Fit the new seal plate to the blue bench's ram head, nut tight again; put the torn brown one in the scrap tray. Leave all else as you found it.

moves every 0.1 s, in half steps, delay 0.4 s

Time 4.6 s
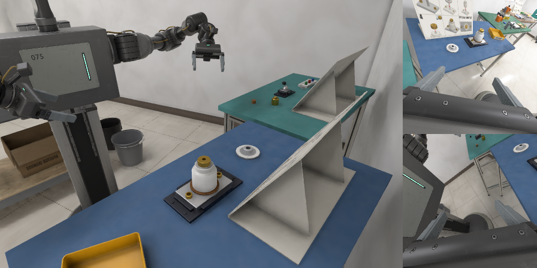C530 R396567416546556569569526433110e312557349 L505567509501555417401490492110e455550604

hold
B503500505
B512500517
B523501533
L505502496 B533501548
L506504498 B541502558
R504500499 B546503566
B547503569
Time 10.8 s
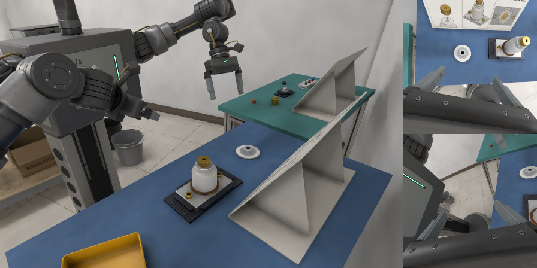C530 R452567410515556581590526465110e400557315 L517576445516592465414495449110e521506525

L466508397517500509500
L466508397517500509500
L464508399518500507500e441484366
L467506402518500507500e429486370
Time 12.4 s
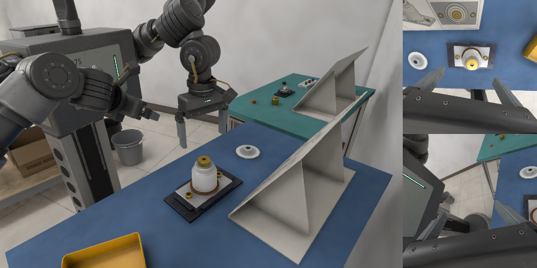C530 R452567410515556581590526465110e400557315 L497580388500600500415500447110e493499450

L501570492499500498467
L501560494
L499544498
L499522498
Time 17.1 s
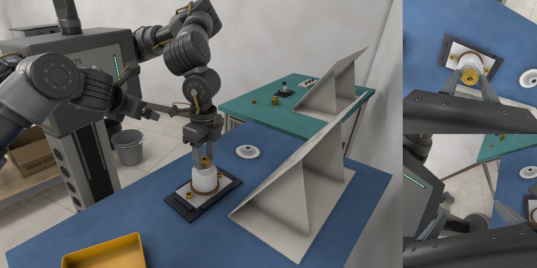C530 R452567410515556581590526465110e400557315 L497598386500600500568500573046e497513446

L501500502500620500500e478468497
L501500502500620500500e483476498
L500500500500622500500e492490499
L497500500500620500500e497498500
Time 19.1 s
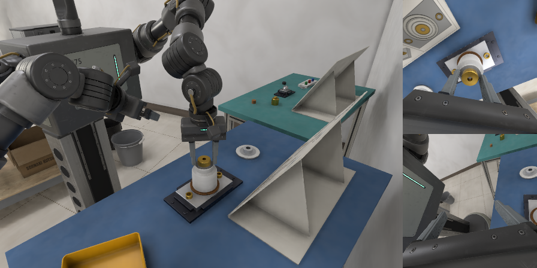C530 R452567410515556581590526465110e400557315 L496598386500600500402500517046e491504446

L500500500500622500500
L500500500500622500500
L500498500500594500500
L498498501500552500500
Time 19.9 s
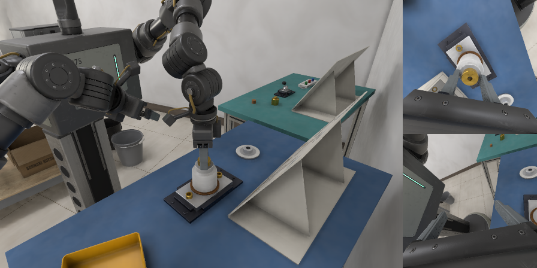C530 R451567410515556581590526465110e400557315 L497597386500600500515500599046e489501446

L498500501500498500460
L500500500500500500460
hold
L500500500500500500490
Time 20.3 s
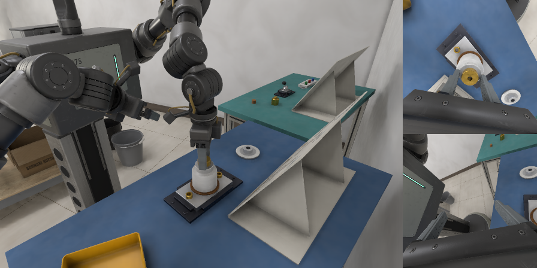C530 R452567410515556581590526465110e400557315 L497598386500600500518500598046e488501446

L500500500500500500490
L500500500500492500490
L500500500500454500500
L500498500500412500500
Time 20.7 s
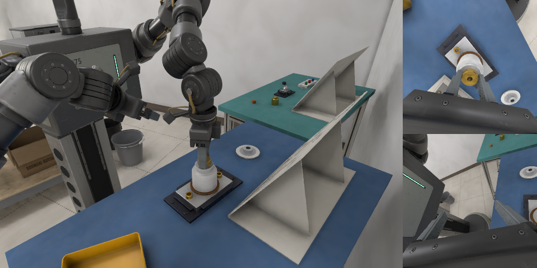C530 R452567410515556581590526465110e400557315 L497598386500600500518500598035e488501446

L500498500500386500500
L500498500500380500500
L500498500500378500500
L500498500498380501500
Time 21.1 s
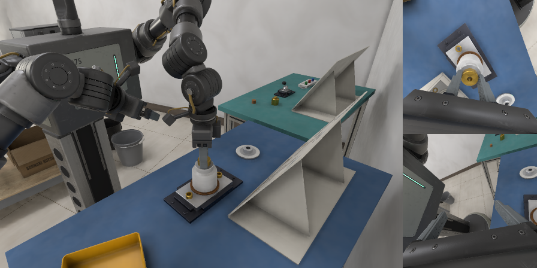C530 R452567410515556581590526465110e400557315 L497598386500600500489500599035e490503446

L500498500498378501500
L500498500500380500500
L500498500500378500500e508516501
L500498500500380500500e504506502
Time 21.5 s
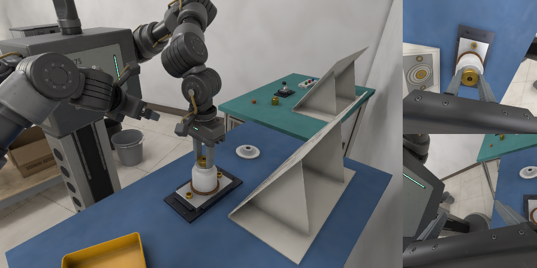C530 R452567410515556581590526465110e400557315 L497598386500600500419500559035e494508446

L500498500500380500500e501502502
L500498500500378500500e501500502
L500498500500378500500e499500498
L500498500500378500500e500500500
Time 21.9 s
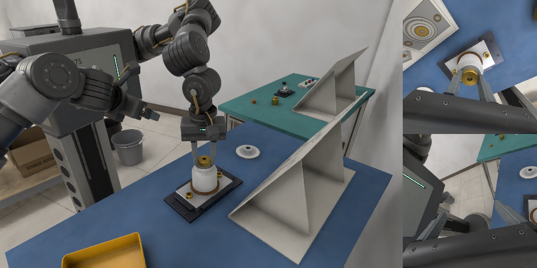C530 R452567410515556581590526465110e400557315 L497597386500600500402500480035e496512446

L500498500500378500500e499500498
L500498500500380500500e498494501
L500498500500380500500e500498500
L500498500500380500500e500500500
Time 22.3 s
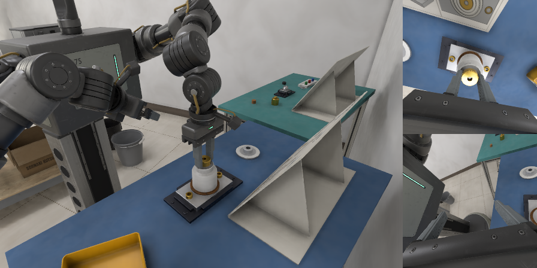C530 R452567410515556581590526465110e400557315 L497597386500600500450500414035e496512446

L500498500500380500500e498496501
L500498500500378500500e499500498
L500498500500378500500e502504499
L500498500500380500500e499498498
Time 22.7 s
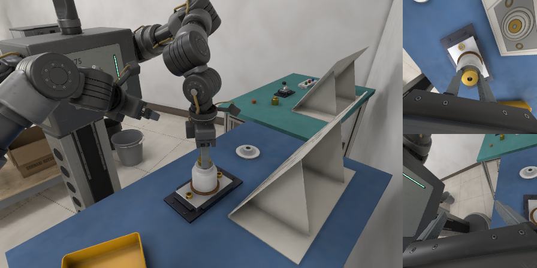C530 R452567410515556581590526465110e400557315 L497597386500600500529500404035e496512446

L500498500500380500500e496494498
L500498500500378500500e499500498
L500498500500380500500e499500498
L500498500500380500500
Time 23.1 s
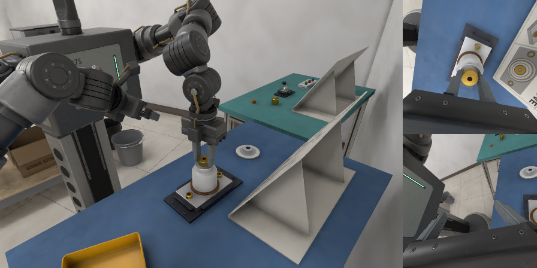C530 R452567410515556581590526465110e400557315 L497597386500600500591500457035e496512447

L500498500500378500500e503510498
L500498500500386500500e502506499
L500498500500424500500
L500500500500468500500
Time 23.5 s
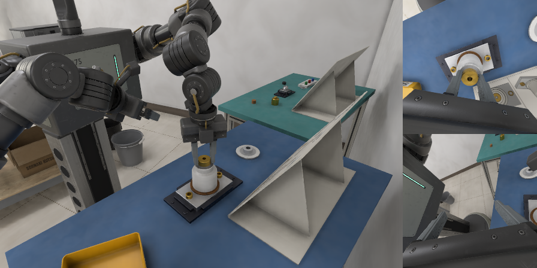C530 R452567410515556581590526465110e400557315 L497597386500600500593500538035e497512447

hold
hold
L500500500500500500511
hold
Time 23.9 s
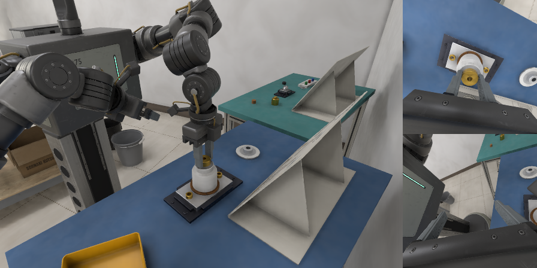C530 R452567410515556581590526465110e400557315 L497597386500600500559500580035e497514446

hold
hold
L500498500500508500500
L500498500500546500500
L500500500500590500500e490478500
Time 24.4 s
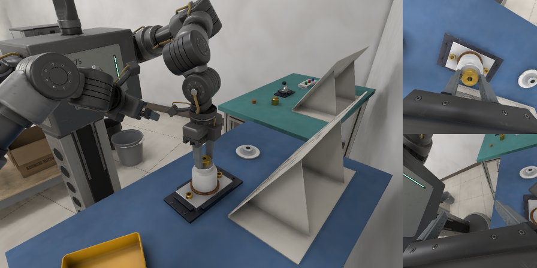C530 R452567410515556581590526465110e400557315 L497597386500600500559500581046e497514446

L498500501500614500500
L500498500500620500500
L500500500500622500500e482470499
L500500500500622500500
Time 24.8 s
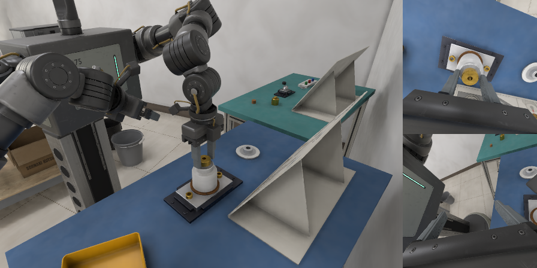C530 R452567410515556581590526465110e400557315 L497597386500600500580500560046e496512446

L500500503500620500500
L501498502500620500500e490484500
L500498500500620500500e496494501
L500500500500620500500e500500500
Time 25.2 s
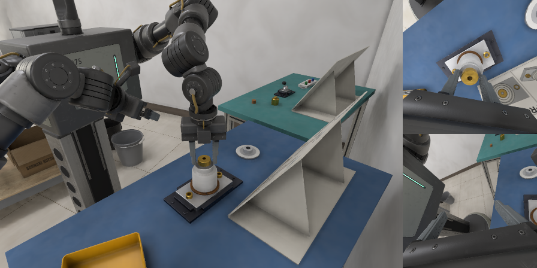C530 R452567410515556581590526465110e400557315 L497597386500600500598500481046e493506446

L500500500500622500500e500500500
L500500500500620500500e498496501
L498500501500620500500e500500500
L498500501500620500500e500500500
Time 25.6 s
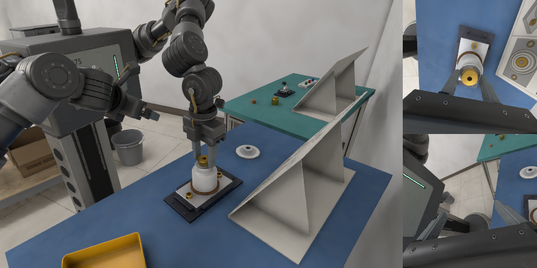C530 R452567410515556581590526465110e400557315 L497597386500600500552500415046e491504446

L500500500500622500500e500500500
L500500500500622500500e497496500
L500500500500620500500e498498501
L500498500500620500500e501500502
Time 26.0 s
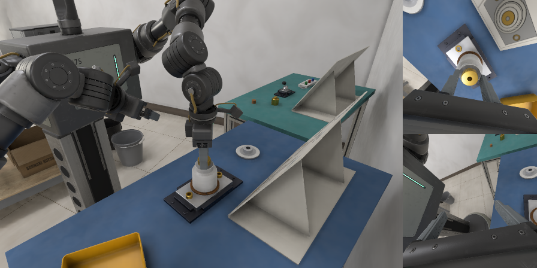C530 R452567410515556581590526465110e400557315 L497597386500600500472500404046e491504446

L500498500500620500500e504504502
L501500502500620500500e501500502
L500502500500620500500e498498501
L500500500500620500500e500500500
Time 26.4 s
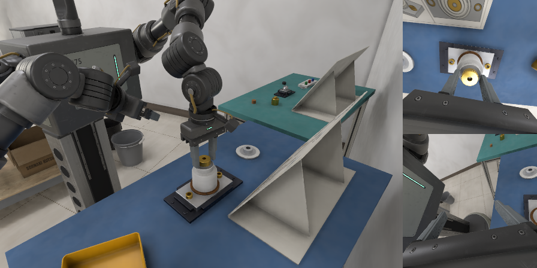C530 R452567410515556581590526465110e400557315 L497597386500600500410500456046e491504446

L500498500500620500500e501500502
L500498500500622500500e501500502
L500500500500622500500e498498501
L500500500500620500500e500500500
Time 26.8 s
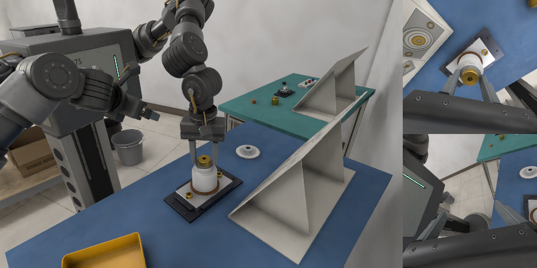C530 R452567410515556581590526465110e400557315 L497597386500600500407500537046e491504446

L500500500500622500500
L500500500500614500500
L498500501500574500500
L498498501500532500500
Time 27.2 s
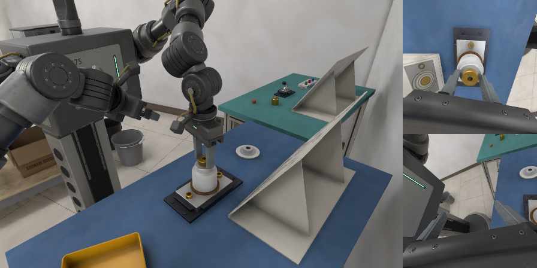C530 R452567410515556581590526465110e400557315 L497597386500600500465500593046e491504446

hold
hold
hold
L500500500500498500460
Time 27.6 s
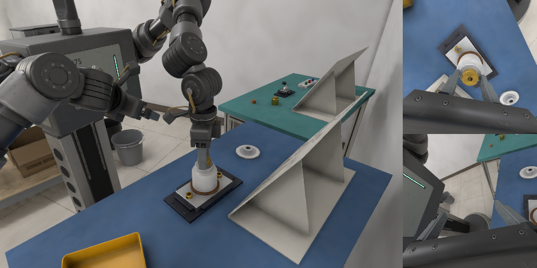C530 R451567410515556581590526465110e400557315 L497597386500600500518500598046e489501446

L500500500500498500460
L500500500500500500460
L500500500500500500460
L500500500500500500490
L500500500500500500490
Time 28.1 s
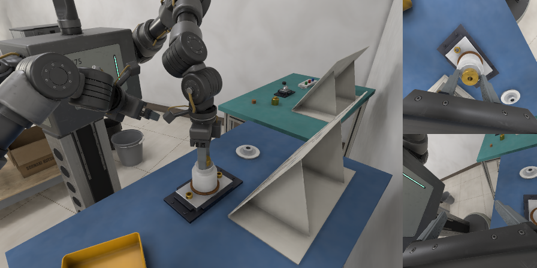C530 R452567410515556581590526465110e400557315 L497597386500600500518500598043e489501446

L500500500500476500490
L500500500500432500500
L500500500500396500500
L500500500500380500500
L500500500500378500500
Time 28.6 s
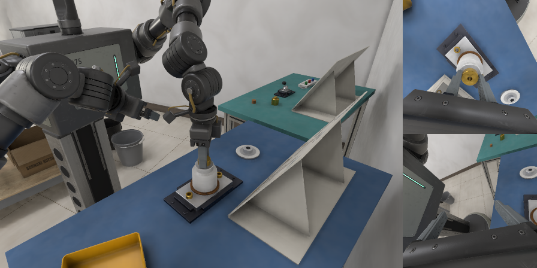C530 R452567410515556581590526465110e400557315 L497597386500600500517500599035e489501446

L500500500500380500500
L500500500500380500500
L500500500500380500500
L500500500500378500500e511520501
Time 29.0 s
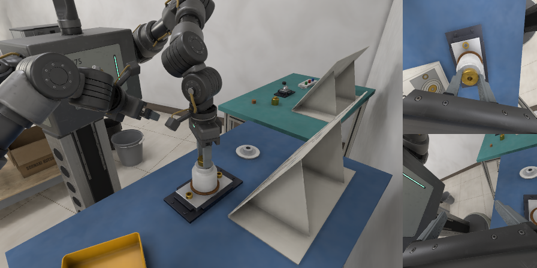C530 R452567410515556581590526465110e400557315 L497597386500600500450500586035e493506446

L500500500500380500500e506510501
L500500500500378500500e503504500
L500500500500380500500e500500500
L500500500500378500500e500500500
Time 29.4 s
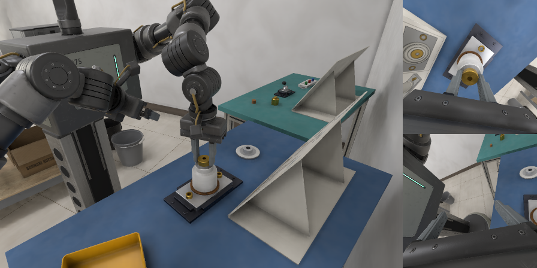C530 R452567410515556581590526465110e400557315 L497597386500600500402500521035e496511446

L500500500500380500500e500500500
L502500499500378500500e498496501
L502500499500378500500e499500498
L502500499500380500500e500502500
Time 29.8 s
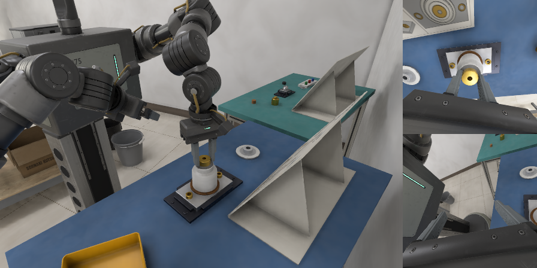C530 R452567410515556581590526465110e400557315 L497597386500600500419500442035e496512446

L500500500500378500500e500500500
L500500500500380500500e500500500
L500500500500378500500e500498500
L500500500500378500500e499498498
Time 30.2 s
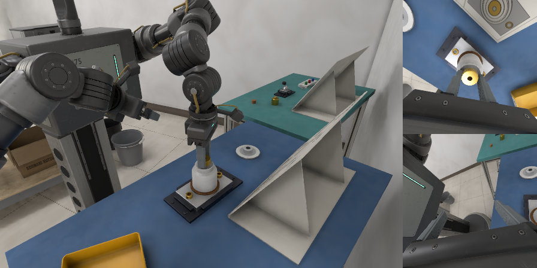C530 R451567410515556581590526465110e400557315 L497597386500600500488500401035e496512446

L500500500500380500500e499498498
L500500500500378500500e500500500
L500500500500378500500e500500500
L500500500500378500500e499500498
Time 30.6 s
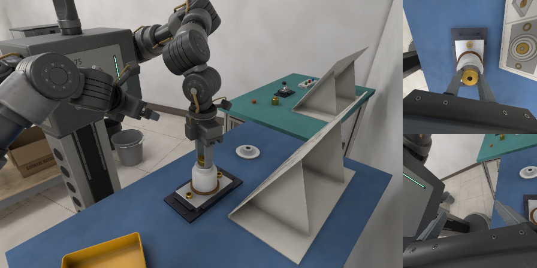C530 R452567410515556581590526465110e400557315 L497597386500600500566500425035e496511447

L500500500500380500500
L500500500500378500500e502506499
L500500500500380500500
L500500500500404500500e502506499
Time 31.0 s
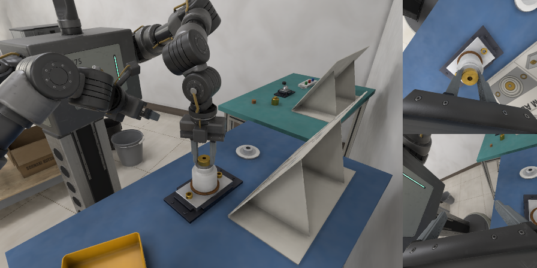C530 R452567410515556581590526465110e400557315 L497597386500600500600500498035e496511447

L500500500500448500500
hold
hold
hold
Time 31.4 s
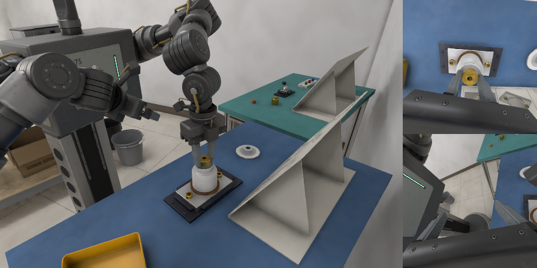C530 R452567410515556581590526465110e400557315 L497597386500600500570500571035e497513446

L500500500500500500511
hold
hold
hold
L500500500500524500500
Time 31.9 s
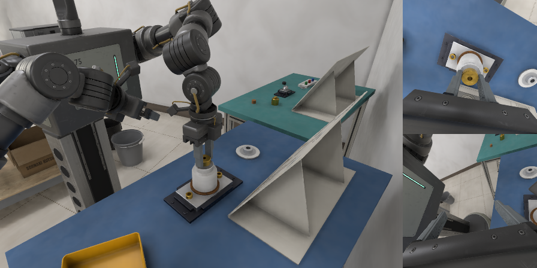C530 R452567410515556581590526465110e400557315 L497597386500600500559500580035e497513446

L500500500500570500500
L498498501500604500500
L498498501500618500500
L498500501500620500500e482466499
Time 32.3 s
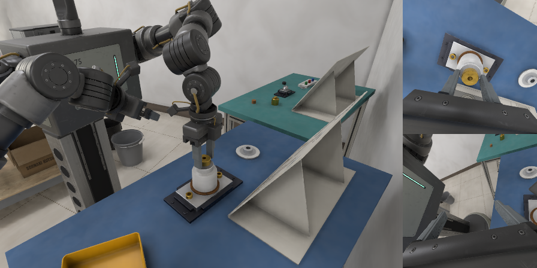C530 R452567410515556581590526465110e400557315 L497597386500600500563500577046e497513446

L500500500500620500500
L501498502500620500500
L501500502500620500500
L501500502500622500500e489486499
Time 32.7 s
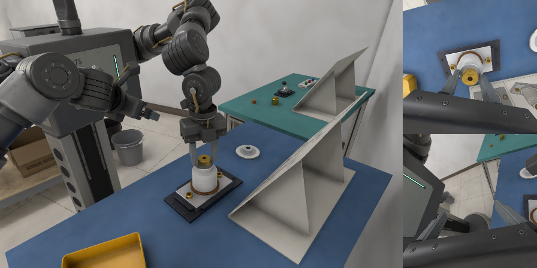C530 R452567410515556581590526465110e400557315 L497597386500600500599500512046e494508447

L500500500500622500500e496496498
L500498500500620500500e500500500
L500500500499620498500e500500500
L500500500500620500500e498498501
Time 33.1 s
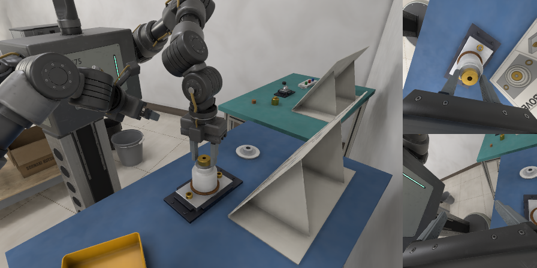C530 R452567410515556581590526465110e400557315 L497597386500600500576500435046e491504446

L500500500500622500500e500500500
L500498500500620500500e500500500
L500500500500620500500e500500500
L500500500500622500500e501500502
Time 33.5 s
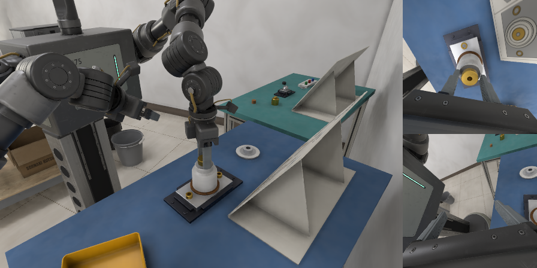C530 R452567410515556581590526465110e400557315 L497597386500600500503500400046e491503446

L500500500500622500500e501500502
L500500500500620500500e501502502
L500500500500620500500e501500502
L500500500500622500500e501500502
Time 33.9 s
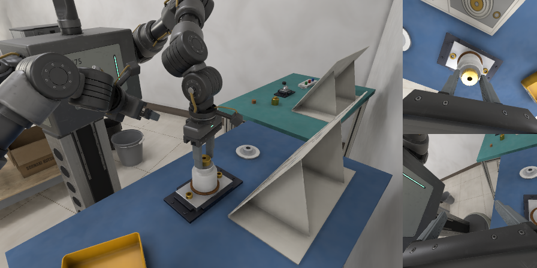C530 R452567410515556581590526465110e400557315 L497597386500600500428500431046e491503446

L498500501500622500500e498498501
L498500501500620500500e498498501
L500500500500620500500e501500502
L500498500500620500500e500498500
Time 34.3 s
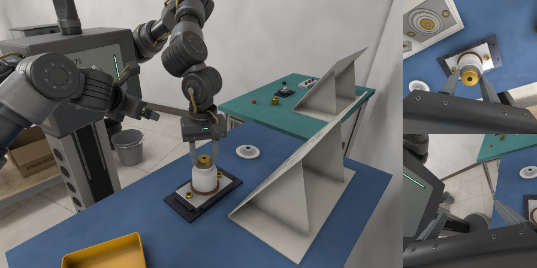C530 R452567410515556581590526465110e400557315 L497597386500600500400500507046e491503446

L501500502500622500500e498496501
L501500502500620500500e498498501
L500500500500620500500
L499498498500596500500
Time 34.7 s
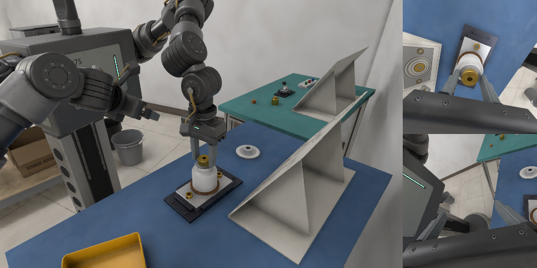C530 R452567410515556581590526465110e400557315 L497597386500600500438500578046e491503446

L500498500500554500500
hold
hold
hold
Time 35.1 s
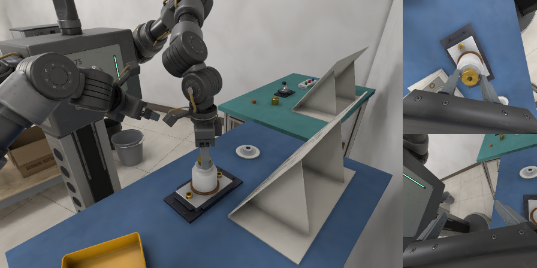C530 R452567410515556581590526465110e400557315 L497597386500600500511500599046e489501446

L500500500500498500460
L498500501500500500460
L498500501500500500460
hold
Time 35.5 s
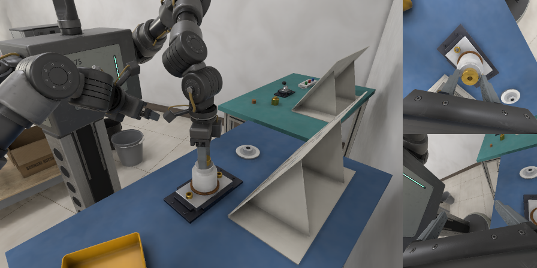C530 R452567410515556581590526465110e400557315 L497597386500600500518500598046e489501446

L500500500
hold
L500500500500500500462
hold
L500500500500474500500
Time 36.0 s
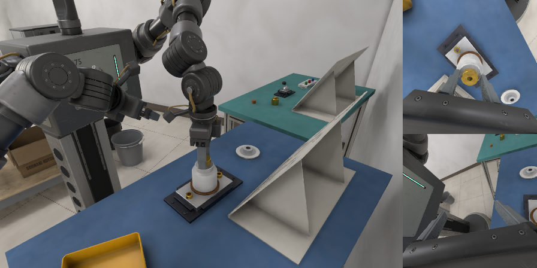C530 R452567410515556581590526465110e400557315 L497597386500600500518500598045e489501446

L500500500500430500500
L500500500500396500500
L500500500500382500500
L500500500500380500500
